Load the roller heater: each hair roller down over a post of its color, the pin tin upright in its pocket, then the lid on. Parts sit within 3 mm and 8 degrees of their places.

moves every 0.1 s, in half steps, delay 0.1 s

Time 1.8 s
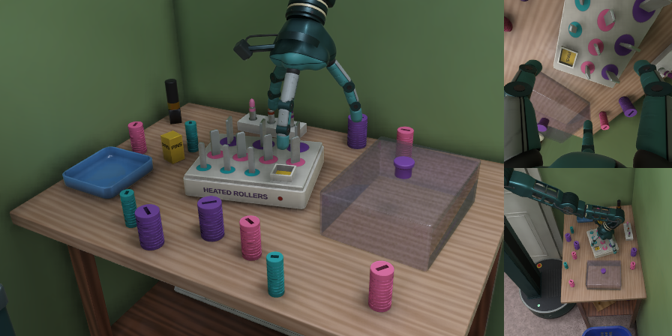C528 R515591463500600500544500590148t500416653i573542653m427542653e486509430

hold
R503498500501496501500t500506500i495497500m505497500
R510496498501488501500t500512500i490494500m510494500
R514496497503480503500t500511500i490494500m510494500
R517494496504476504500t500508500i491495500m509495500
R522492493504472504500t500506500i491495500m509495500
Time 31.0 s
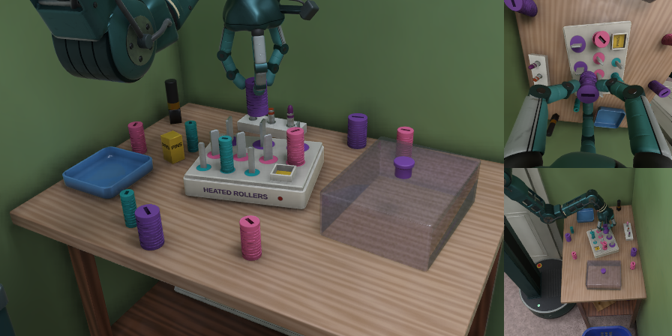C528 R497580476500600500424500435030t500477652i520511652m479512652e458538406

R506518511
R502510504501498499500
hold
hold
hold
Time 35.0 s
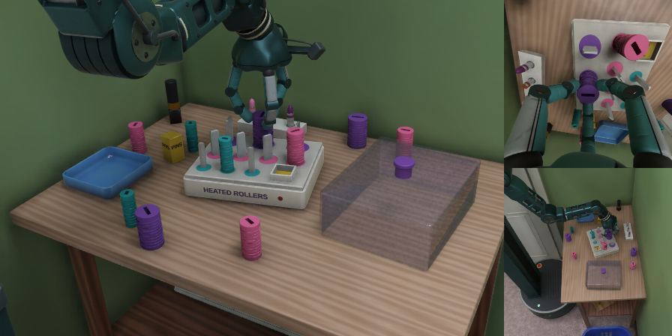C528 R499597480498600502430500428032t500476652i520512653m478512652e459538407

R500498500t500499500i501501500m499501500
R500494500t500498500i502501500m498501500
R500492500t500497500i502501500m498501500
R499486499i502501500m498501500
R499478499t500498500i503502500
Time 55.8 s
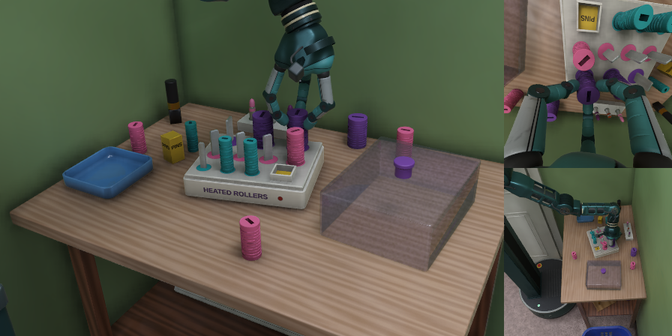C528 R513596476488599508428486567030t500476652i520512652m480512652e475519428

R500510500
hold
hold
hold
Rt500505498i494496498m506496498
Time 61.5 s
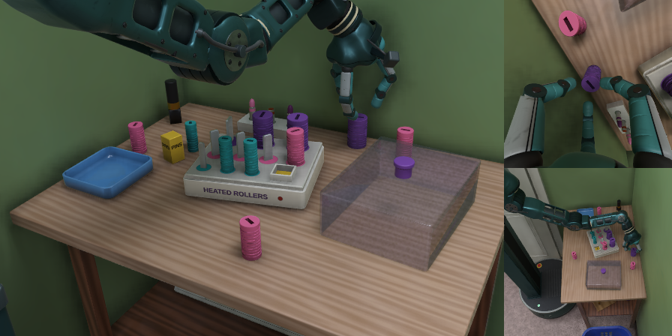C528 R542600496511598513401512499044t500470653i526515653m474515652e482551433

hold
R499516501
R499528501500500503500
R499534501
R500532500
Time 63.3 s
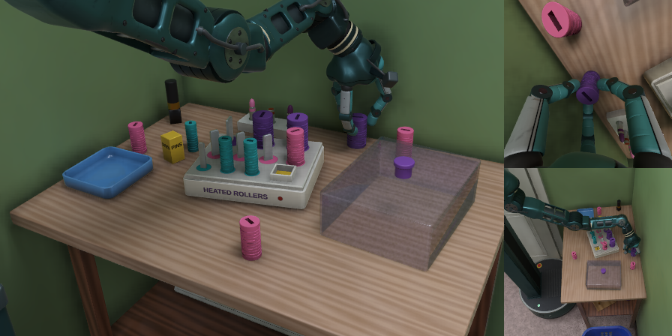C528 R542609496510599514401510499033t500476654i522513654m478513653e483550433

Rt500510496i488493495m509495495
Rm509495496
Rt500508497m509495496
hold
hold
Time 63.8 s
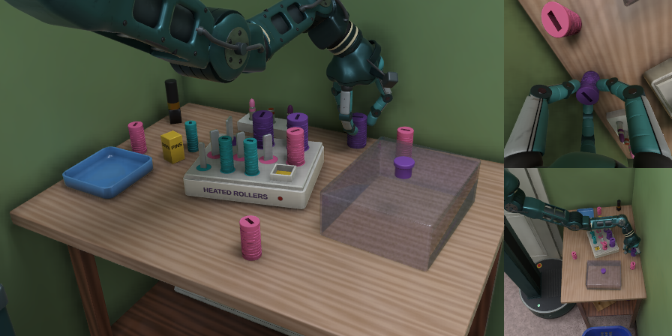C528 R542609496510599513401510499031t500477653i521512653m479512652e483550433

R500496497500494500500
R501490493500488500500
R502492486500480500500
R502494480501470499500
R502498477500464500500
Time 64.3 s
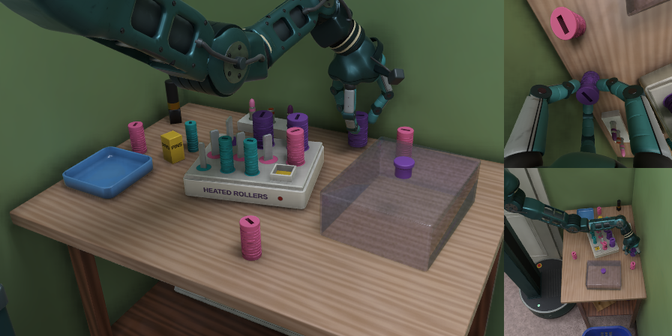C528 R542607494509599515401511487031t500477653i521512653m479512652e482554430

R502500477500464500500
R503502481501468499500
R502504483501474499500
R502506489500482500500
R500508494500490500500
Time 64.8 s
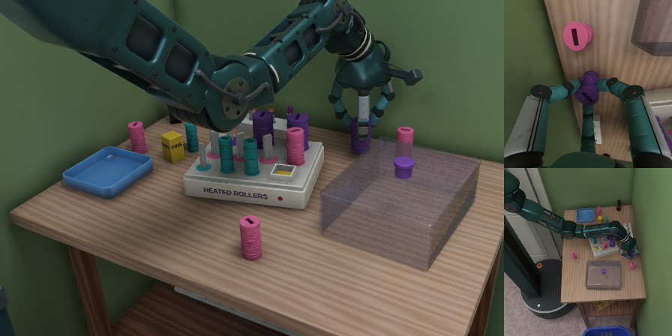C528 R543608489505598517409512459031t500477653i521512653m479512652e482562422

R500506497
hold
R500500500
hold
Rt500506498i492495497m507496497
Rt500502499i497498499m502499499
Rt500499500i501500500m499500500
Rt500499500i501501500m499501500
Rt500498500i502501500m499501500
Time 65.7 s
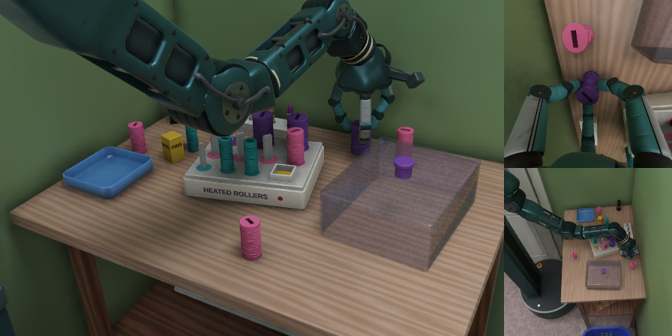C528 R543609488505598517411512457033t500476653i522513653m478513652e483563420

Rt500498500i502501500m498501500
Rt500494500i505503500m495503500
hold
Rm497502500
hold
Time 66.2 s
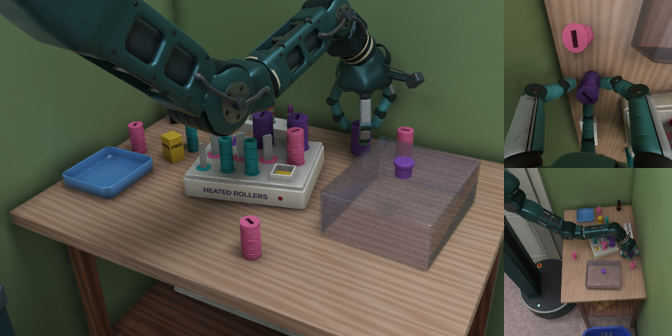C528 R543609488505598517411512457045t500470653i527515653m473515653e483563420

hold
R500492500
R500484500
R500474500
R500470500
R500478500499504501500
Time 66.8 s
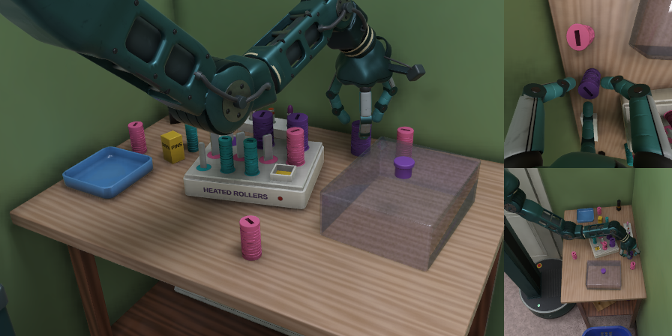C528 R543605488505598517411512457046t500469653i527516653m473516653e483562421

R500490500499510501500
R500496500497520503500
R499498501496530504500
R499496501496536504500
R500496503496536504500
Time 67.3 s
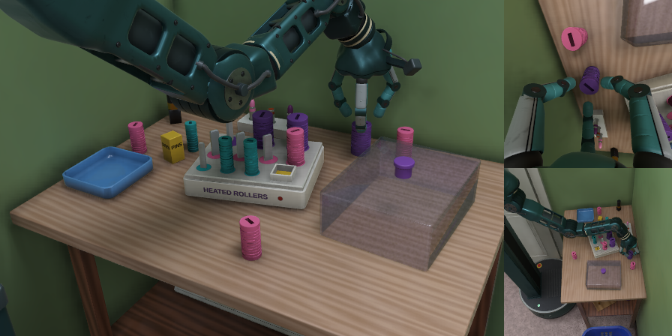C528 R543602488505599514404508473046t500469653i527516653m473516653e483559424

R500496500496536504500
R499496501496538504500
R499496501497538503500
R500496500497536503500
R500496500496530502500
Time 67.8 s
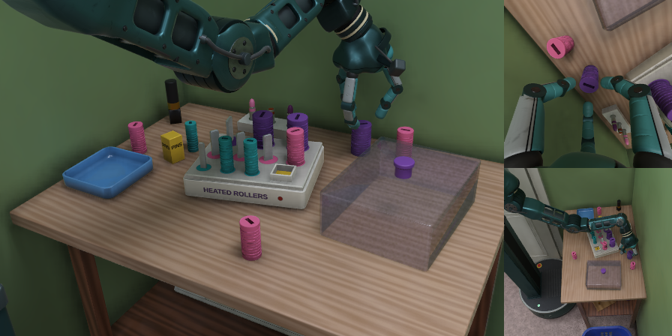C528 R543601489505599510400504509046t500469653i527516653m473516653e484552430

R500496503496526502500
R499498501499518501500
R500498500500510500500
hold
R500498500499502501500
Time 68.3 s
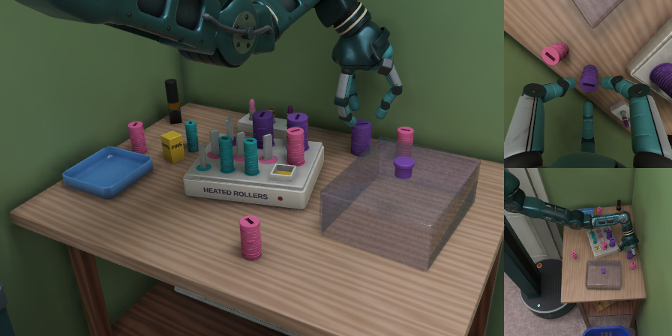C528 R543601489506600507404504526046t500469653i527516653m473516653e485546435

hold
R500500500500500500500
hold
hold
R500512500
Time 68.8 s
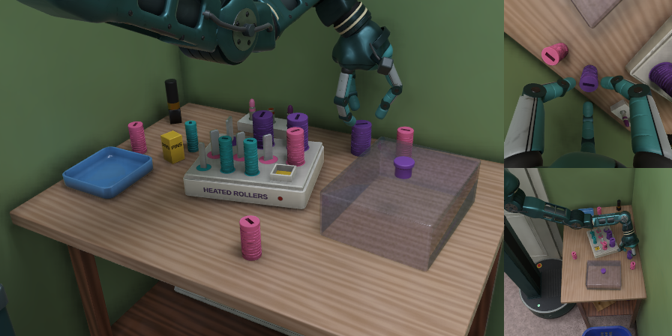C528 R543601489505600506404503527046t500469653i527516653m473516653e485545435

R501526501
R501530501
R500526500
R500520500
R500514500
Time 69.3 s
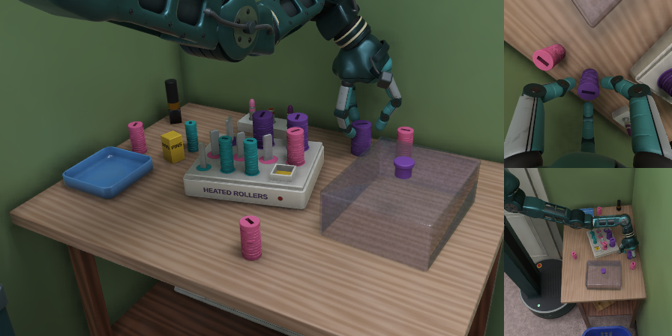C528 R543607489505600506404503527046t500469653i527516653m473516653e486544435

R500506500501498499500
hold
R499500499500500500500
hold
R500500500t500504500i496498500m503498500
Rt500506500i494497500m505497500
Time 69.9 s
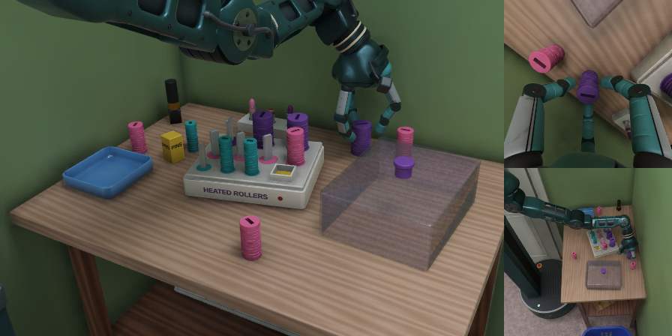C528 R543608489506600507404504526046t500469653i527516653m473516653e485545435

Rt500506500
Rt500506500i494497499m505497500
Rt500506500i494497499m505497500
Rt500501500i498499500m505497500
Rt500505498i494497498m505497498
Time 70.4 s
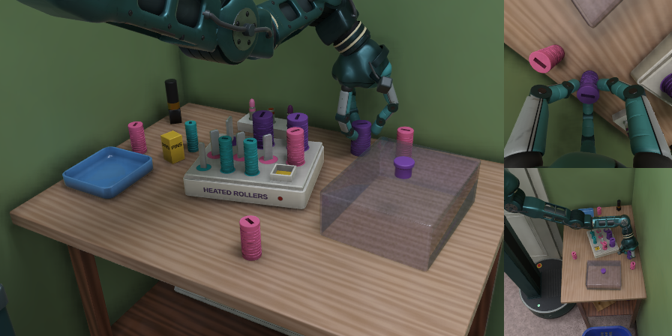C528 R543608489506600507404504526032t500477654i521512653m478513653e486545435

Rt500509496i488493495m510494495
Ri488493494
hold
hold
R500484500i490494495
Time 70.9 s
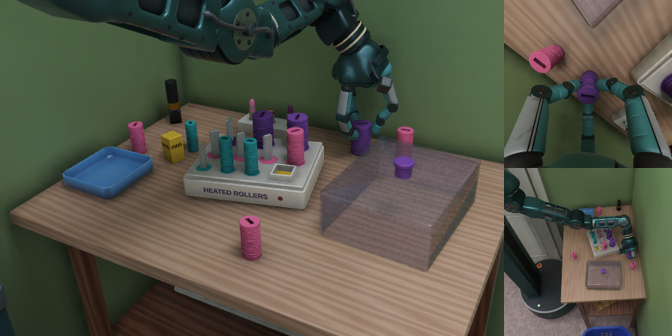C528 R543608489506600507404504526030t500477653i521512653m479512653e486545435

R500464500
R500436500
R499412499
R487402499500494500500
R473410500499484501500t500510495i487492494m511493494
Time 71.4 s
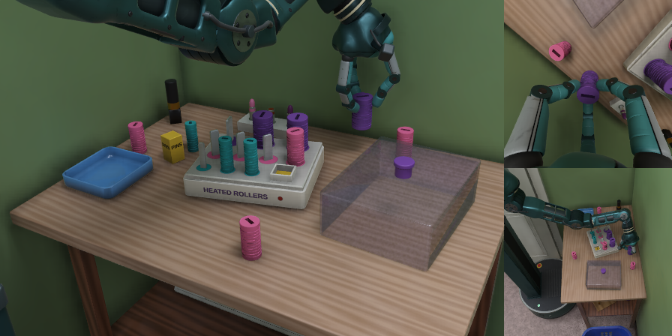C528 R543592489506600507403504526030t500477653i521512653m479512653e485545435

R456436498497474500500t500511495i486492493m513493493
R442460496497468500500i485491493m513492493
R436478496497464500500
R435488497499462501500t500511495i486491493
R435496497499462501500
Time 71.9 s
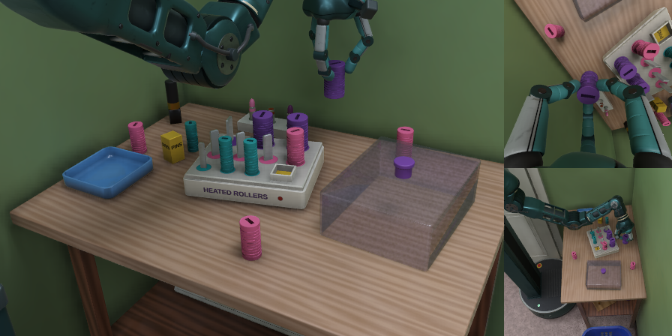C528 R528579488504600507400504498030t500478652i521512652m479512652e480552433

R436498496499464501500t500510496i487492494m512493495
R436500496499464501500t500508497i490494495m509495496
R436500496499464501500
R435500494499462501500
R435500497499462501500
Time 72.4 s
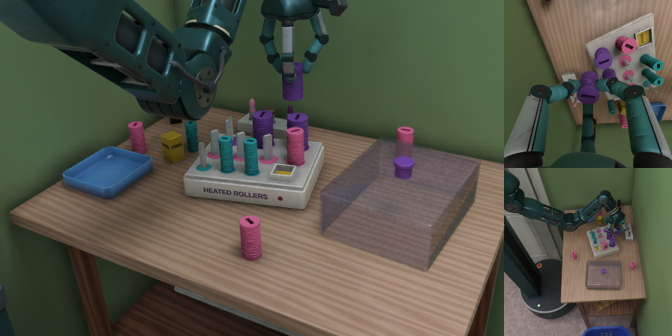C528 R510578486501600507407504463030t500477652i521512652m479512652e471561429

R436502496499464501500
R436502496501464501500
R436506496501464501500
R438508497500464503500
R446514497500468503500
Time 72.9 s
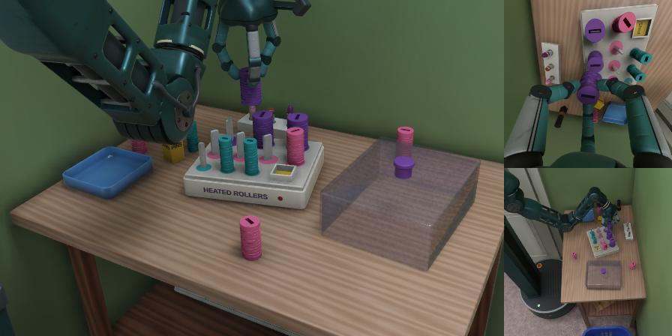C528 R492579485499600507426504433030t500477652i521512652m479512652e464568425

R456518498500476500500
R472520498500484500500
R486518501501492501500
R496512499
hold
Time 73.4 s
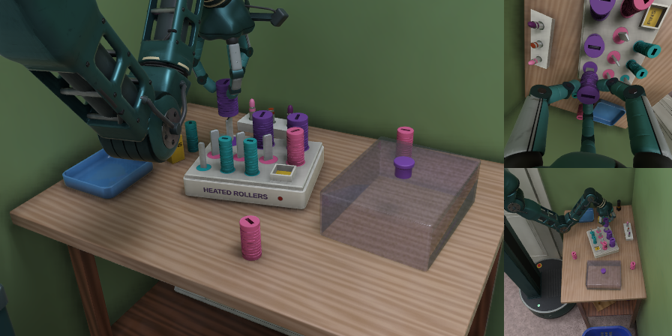C528 R483584484497600507438503422030t500477652i521512652m479512652e459572421

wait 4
R500500500
hold
hold
R501500501500498500500
R502502504
R502504504500498500500
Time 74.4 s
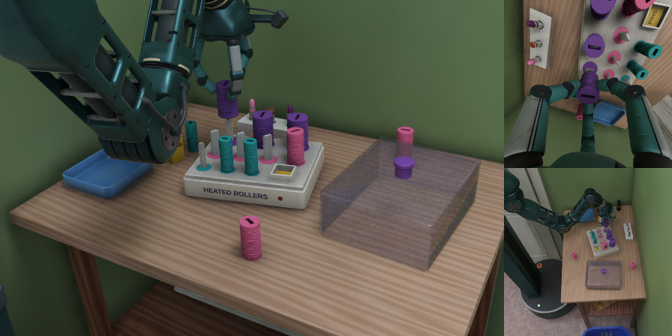C528 R484584484497600507438503421030t500477652i521512652m479512652e459572421

R500508500
R500510500
R500510500
R500510500
R500510500
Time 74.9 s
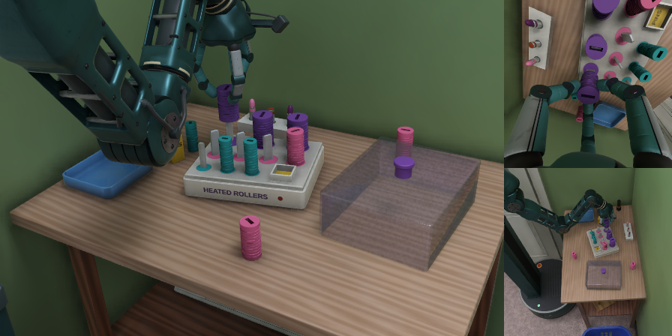C528 R484587485497600507439503421030t500477652i521512652m479512652e459573420

R500512500
R499512499
R499510499
R500510500
R500510500
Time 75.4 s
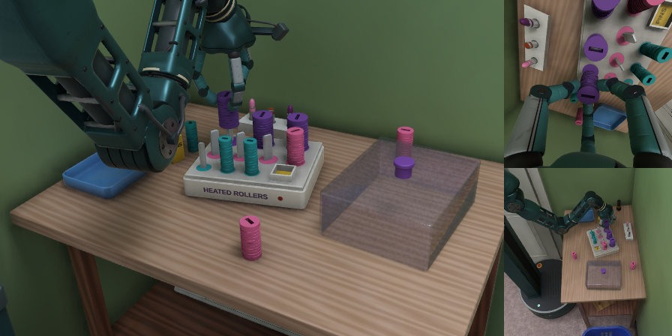C528 R484590485497600507439503421030t500477652i521512652m479512652e459574418

R501510499
R501510499
R500512500
R500512500
R500510500
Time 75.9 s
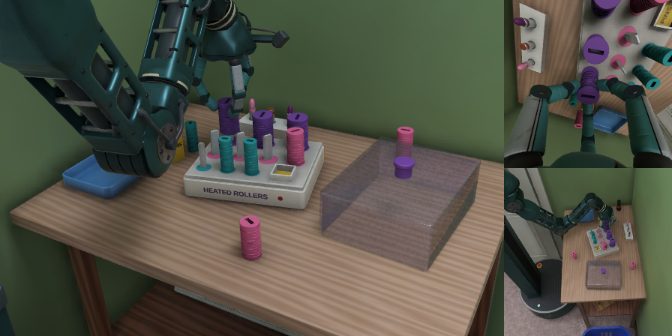C528 R484593485497600507439503421030t500477652i521512652m479512652e458575417

R500510500
R500510500
R500510500
R500510500
R500510500
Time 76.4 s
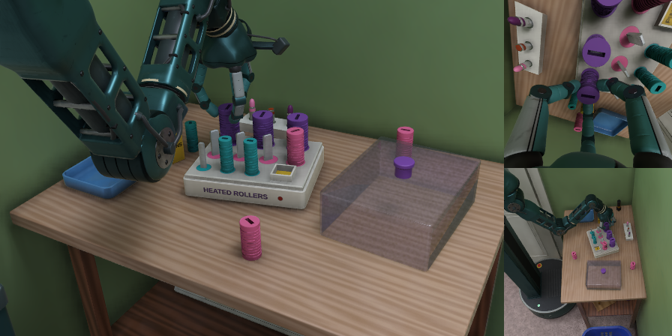C528 R484596485497600507439503421030t500477652i521512652m479512652e458576415

R500510500
R500508500
Ri490493496m510495496
hold
hold
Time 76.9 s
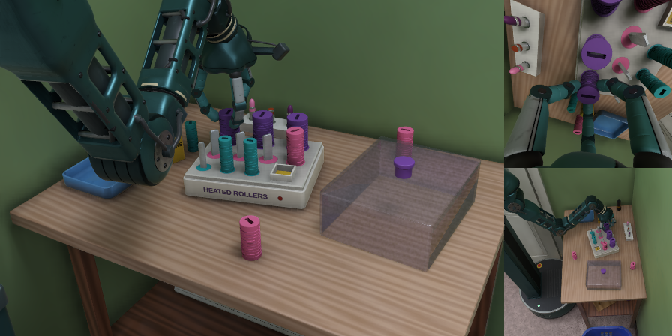C528 R484598485497600507439503421030t500477652i521512652m479512652e457577414

Rt500504499i495496498m505498498
R500498500t500499500i500500499m501500500
R500496500i501500500m499500500
R500496500t500499500i501501500m499501500
R500494500t500498500i502501500m498501500
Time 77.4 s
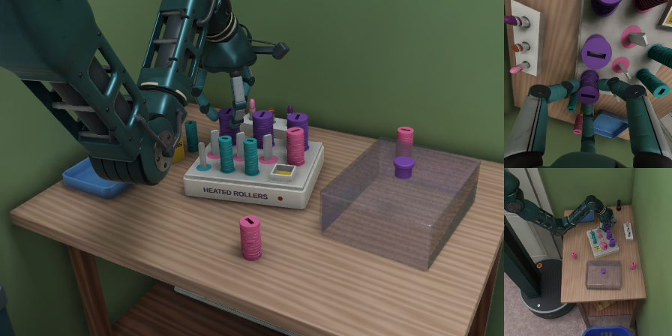C528 R484597485497600507439503421034t500476653i522513653m478513652e457576414

R500490500t500497500i502501500m498501500
R500480500t500496500i503502500m497502500
R503472500500502500500i502501500m498501500
R518470498500508500500
R535470497500514500500
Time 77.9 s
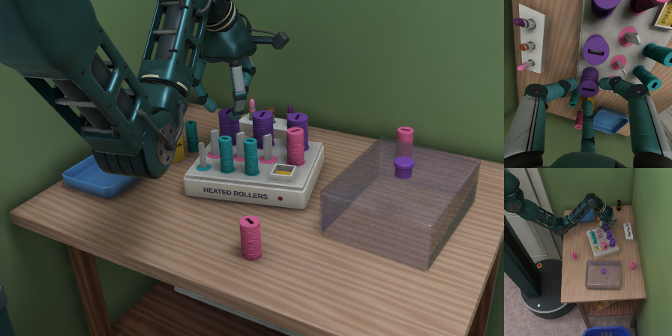C528 R484592485497600507438504422041t500471653i525515653m475515652e458575416

R555478496500522500500
R569486495500530497500
R576494494500532497500
R579496494503534497500
R579500494503534497500
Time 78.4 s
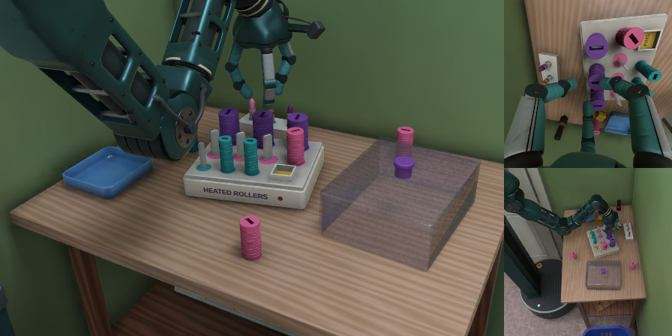C528 R502588484500600508420504440041t500471653i525515653m475515652e465571420

R578500495503534497500
R576500494503534497500
R578498495503532497500
R579500494503532497500
R576500494503534497500
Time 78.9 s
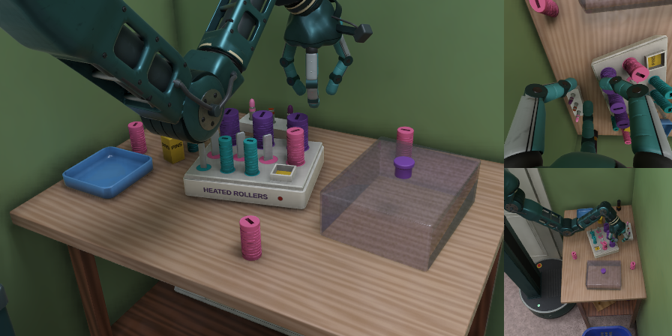C528 R524588482504599510406507468041t500471653i525515653m475515652e473566423

R576500494503534497500
R578500495503532497500
R579502494504532498500
R576506494506534497500
R575516495506532497500
